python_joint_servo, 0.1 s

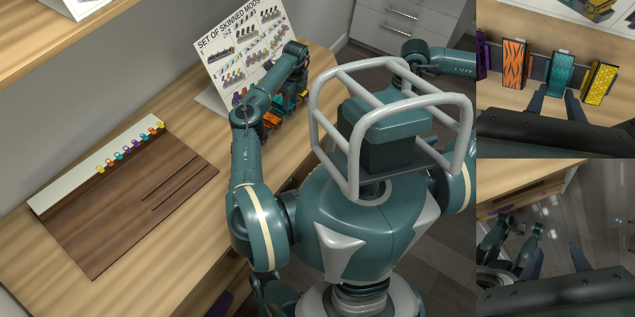R joints 147 67 -124 132 -62 92 30, 302 -262 1004, 0 0 -100, 49 -87 0, 50. L joints 87 -13 -83 37 -98 92 84, 558 -72 866, 0 1 -100, 57 -82 0, 37. Torso joints 307. Base. Camera -337 350 1876, 58 -15 -80, -29 -96 -3
right.servo_j([2.572, 1.173, -2.157, 2.302, -1.080, 1.614, 0.519])
right.gripper.move(0.050)
left.servo_j([1.510, -0.220, -1.452, 0.649, -1.717, 1.607, 1.470])
left.gripper.move(0.037)
torso.move(0.307)
base.move(0.000, 0.000, 0.000)

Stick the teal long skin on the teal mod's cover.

left.servo_j([1.517, -0.216, -1.449, 0.656, -1.714, 1.613, 1.472])
left.gripper.move(0.046)
